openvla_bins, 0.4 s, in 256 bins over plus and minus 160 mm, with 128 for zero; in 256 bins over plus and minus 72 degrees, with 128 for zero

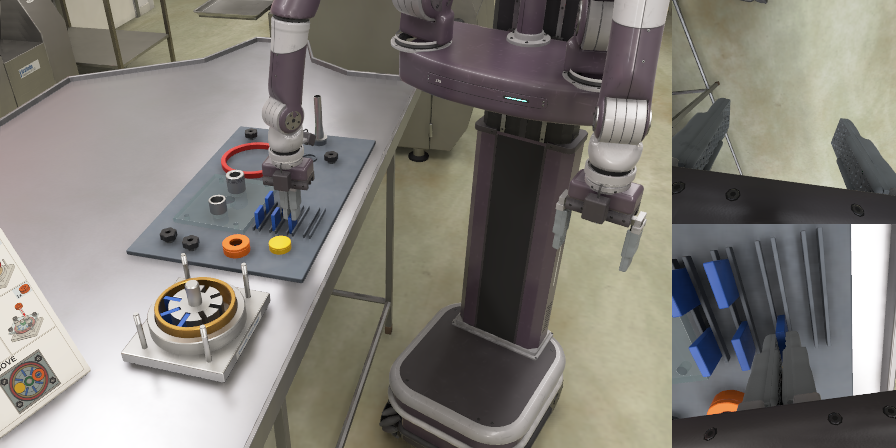R -93 -26 1402, 4 82 57, 96 13 -26, 7. L 402 40 1047, 3 82 57, 80 31 -51, 94. Base. Camera 1630, -3 -83 -56

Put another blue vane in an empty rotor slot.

127 118 120 128 127 127 0 128 128 128 128 128 128 255 128 128 128
